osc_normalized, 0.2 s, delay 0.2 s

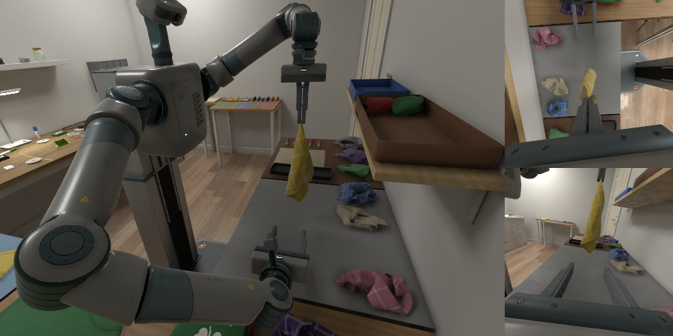R 520 -242 888, 0 98 -22, 100 0 1, 72. L 520 9 1149, 0 0 -100, -100 -9 0, 2. Camera 591 -769 1377, -27 85 -46, 96 28 -5

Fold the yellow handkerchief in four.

[0.000, 0.000, 0.000, 0.000, 0.000, 0.000, -0.12, 0.000, 0.000, 0.000, 0.000, 0.000, 0.000, 0.97]
